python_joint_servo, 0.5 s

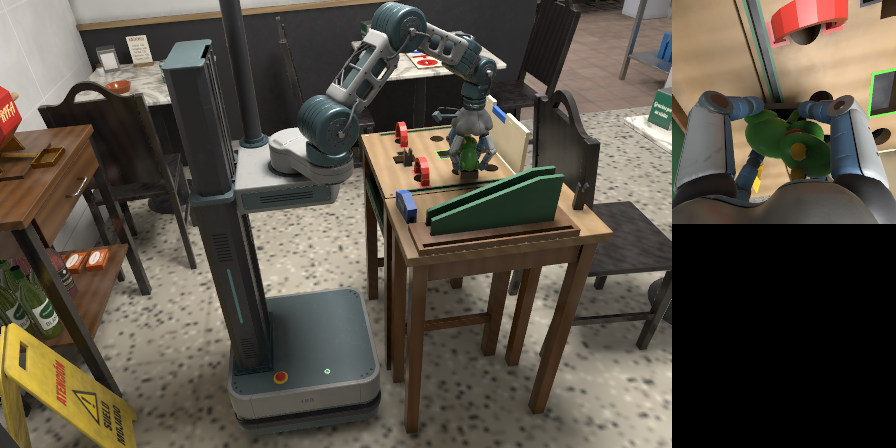R joints 60 -82 39 88 0 53 -11, 554 20 80, 0 0 -100, 84 54 0, 65, tips 0 -48 156, 39 0 158, 0 37 158, -48 0 157. Torso joints 595. Base. Camera 71 -1176 761, 6 81 -58, 99 -12 -6
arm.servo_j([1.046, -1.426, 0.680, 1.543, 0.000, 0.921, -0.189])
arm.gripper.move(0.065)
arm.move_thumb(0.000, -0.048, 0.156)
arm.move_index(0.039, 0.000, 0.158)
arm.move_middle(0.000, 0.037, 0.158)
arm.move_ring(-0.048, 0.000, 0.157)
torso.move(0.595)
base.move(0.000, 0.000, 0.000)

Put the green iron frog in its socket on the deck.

arm.servo_j([0.905, -1.423, 0.708, 1.461, -0.002, 0.976, -0.741])
arm.gripper.move(0.050)
arm.move_thumb(0.000, -0.025, 0.150)
arm.move_index(0.002, 0.000, 0.140)
arm.move_middle(0.001, 0.003, 0.141)
arm.move_ring(-0.013, 0.000, 0.144)
